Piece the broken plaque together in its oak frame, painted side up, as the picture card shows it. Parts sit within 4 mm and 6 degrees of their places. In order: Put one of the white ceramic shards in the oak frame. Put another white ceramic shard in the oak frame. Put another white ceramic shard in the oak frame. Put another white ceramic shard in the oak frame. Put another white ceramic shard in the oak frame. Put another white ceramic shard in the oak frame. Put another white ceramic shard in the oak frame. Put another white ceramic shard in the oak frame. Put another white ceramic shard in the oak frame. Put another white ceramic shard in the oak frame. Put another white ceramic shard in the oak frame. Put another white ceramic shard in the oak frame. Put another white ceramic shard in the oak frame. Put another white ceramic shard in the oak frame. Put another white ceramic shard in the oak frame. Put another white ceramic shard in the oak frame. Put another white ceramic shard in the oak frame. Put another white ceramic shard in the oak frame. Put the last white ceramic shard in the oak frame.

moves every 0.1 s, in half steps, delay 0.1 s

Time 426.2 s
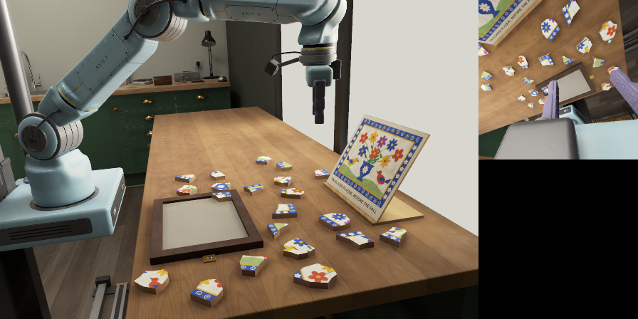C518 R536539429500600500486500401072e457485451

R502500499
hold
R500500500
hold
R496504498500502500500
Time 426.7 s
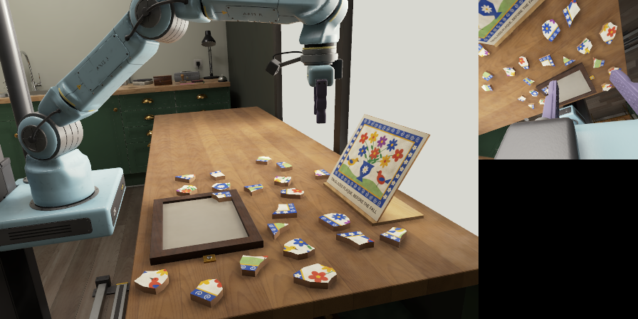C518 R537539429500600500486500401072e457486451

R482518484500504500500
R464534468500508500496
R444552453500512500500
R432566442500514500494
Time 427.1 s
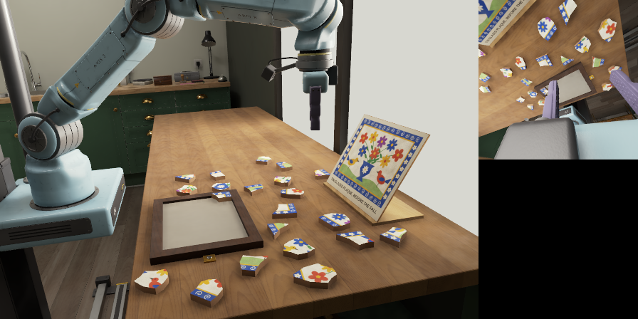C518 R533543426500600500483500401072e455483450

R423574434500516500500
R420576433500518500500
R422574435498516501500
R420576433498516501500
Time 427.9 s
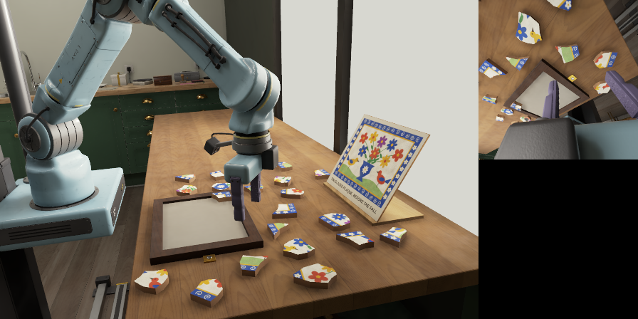C518 R500574399500600500460500408066e444476436

R432564444498514501500
R445550454498512501500
R466532471500508500500
R481520482500504500500
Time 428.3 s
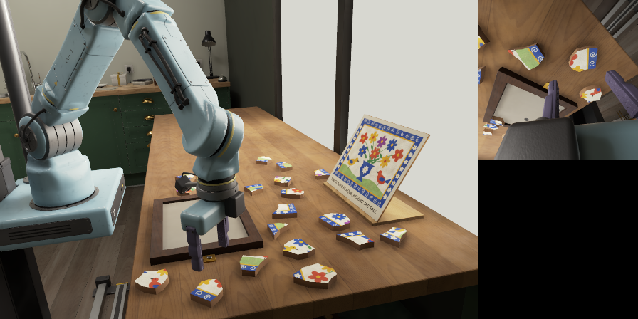C518 R485588387500600500450500413066e443479427

R492508493
hold
hold
hold
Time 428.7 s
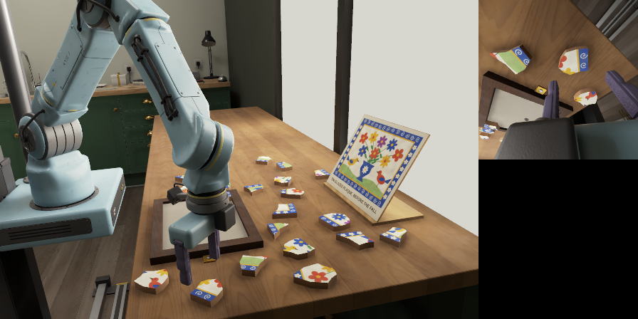C518 R482591384500600500449500414066e442480425

R503520500
R502538499500500500492
R500546500
R500540500
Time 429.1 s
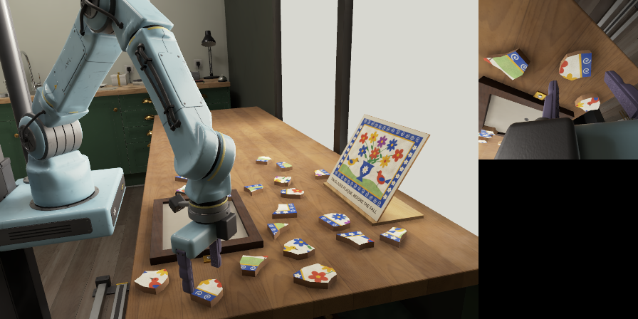C518 R482596384500600500449500414061e444483424

R500530500
R500514500500500500460
R500504500500500500460
R501502502500500500460
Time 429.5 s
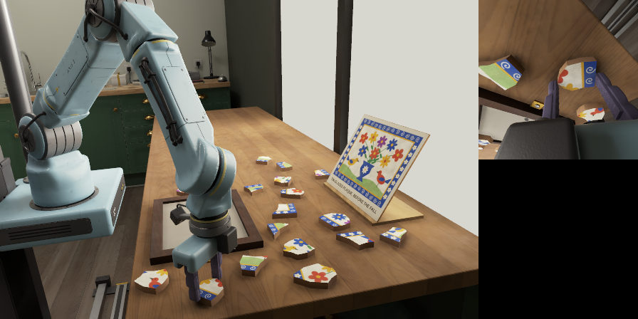C518 R482601384500600500449500414051e446486422

R500502500500500500490
R500502500500500500490
R500502500500500500490
hold
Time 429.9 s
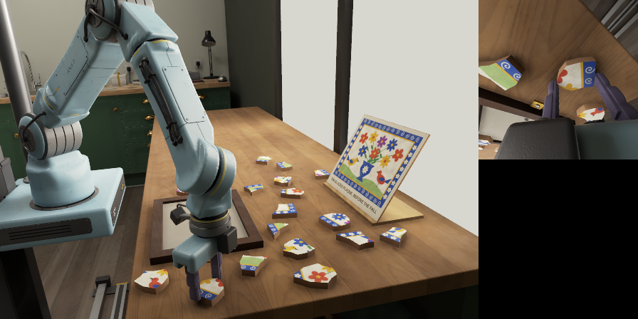C518 R482601384500600500449500414050e446486422

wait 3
R501484502
R501464507500494500500
R496446539500464500500
R494442572500432500500
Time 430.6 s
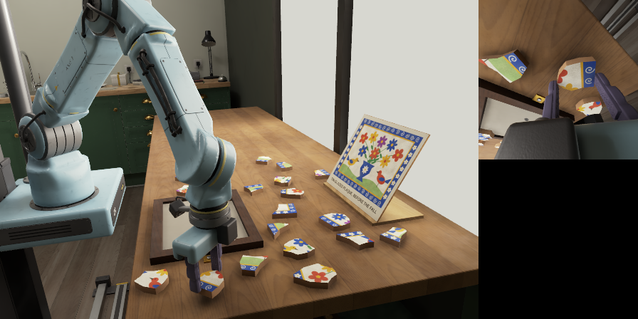C518 R482596386500600500453500412050e445484423

R493458590499416498500
R491480597499410498500
R492496599500410500500
R492498599500408500500
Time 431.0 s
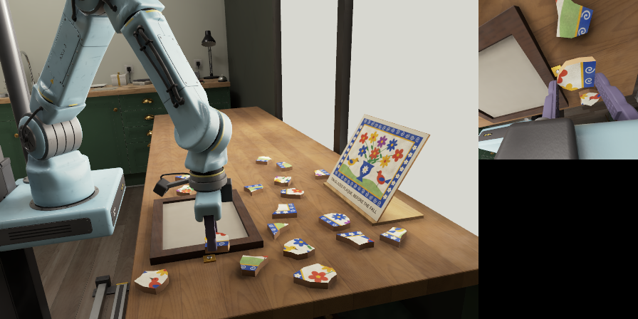C518 R481589408500600500522500403050e437472432

R492500599498408501500
R493500596500410500500
R492502599500410500500
R493502596500410500500
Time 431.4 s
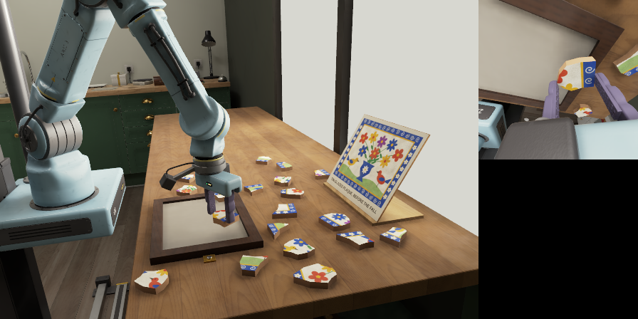C518 R479589427500600500574500433050e435469436

R491504597500412500500
R493508596500412500500
R493514580500424500500
R494518566501438502500
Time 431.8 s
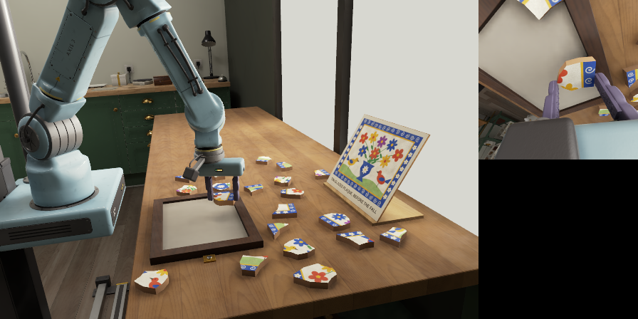C518 R478590447500600500600500493050e436467442

R495518548501458502500
R499512527500476500500
R500506510500490500500
hold
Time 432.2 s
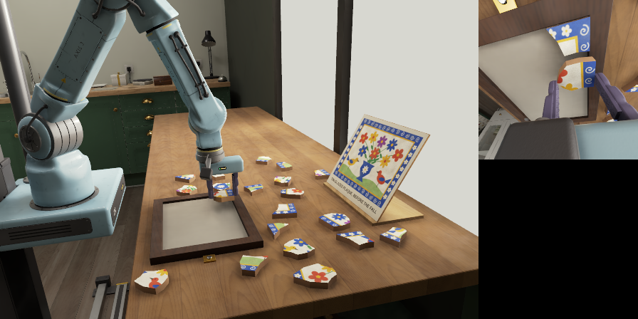C518 R477593456500600500598500521050e440469446

hold
R500500500
hold
R498504501
R497510500
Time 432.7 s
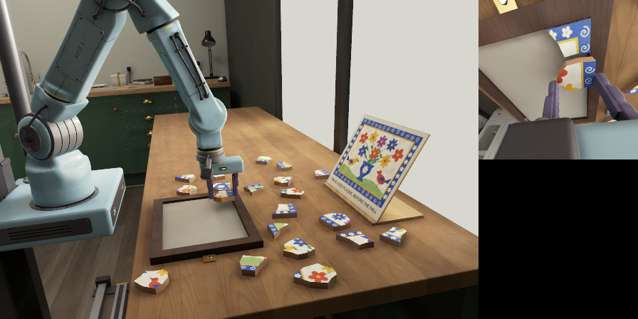C518 R477594456500600500598500521050e440470446

R499518498
R500524500
R501520502
R500510500499498498500
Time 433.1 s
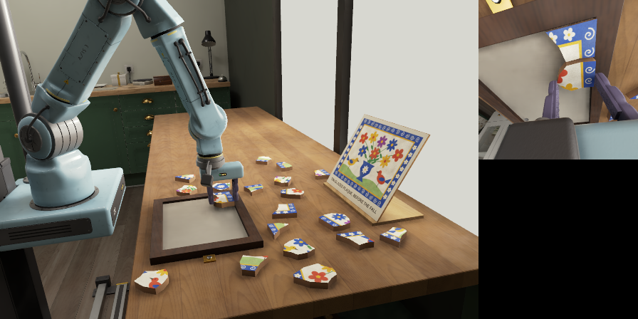C518 R477598456499600500598501521050e443472446

R500504503
R500500503500500500510
R501500502500500500506
R500500500
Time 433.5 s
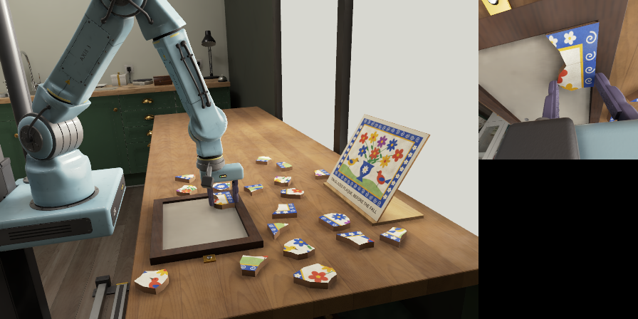C518 R477598457500600500598500522057e444472447

R500500500500500500500
hold
hold
hold
R500486500
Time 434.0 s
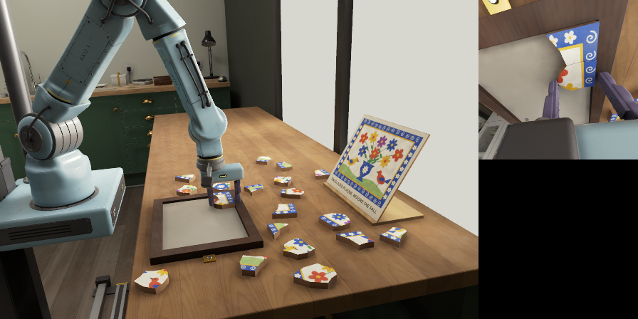C518 R477598457500600500598500522056e444472447

R508472504500502500505
R541458519500510500500
R577454535500518500510
R600468548500522500500
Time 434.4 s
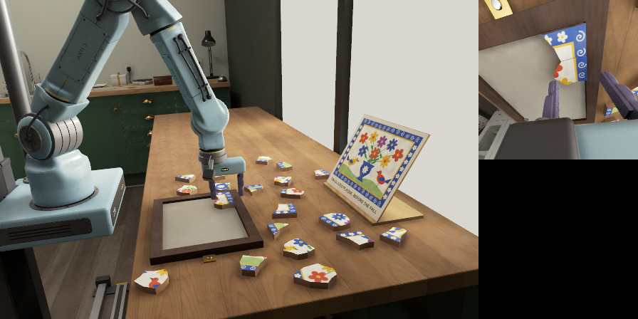C518 R480593458500600500598500519062e442470447

R607486550500526500505
R611498552500526500500
R608502551500524500500
R596508546500522500500
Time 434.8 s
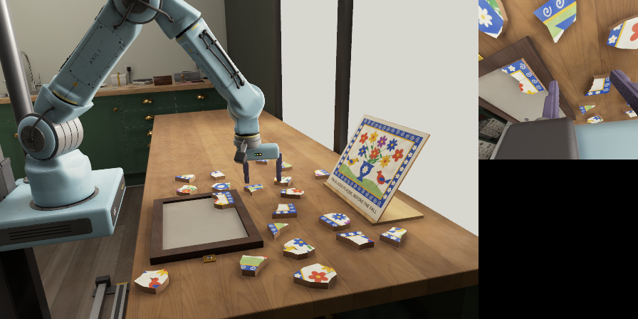C518 R503589468500600500600500500072e450477453

R577510535502518499500
R552508523502512499500
R528506513499508498500
R512504506
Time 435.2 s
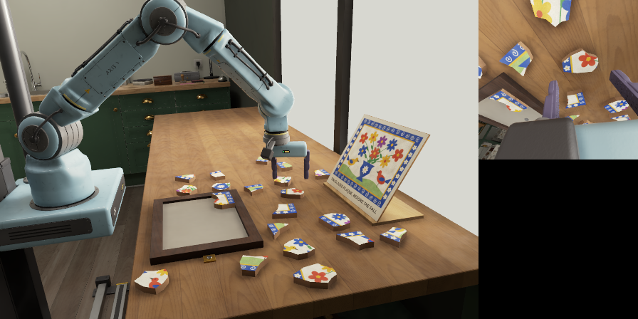C518 R521591477499600500599501486072e460487460

hold
hold
hold
R498518494
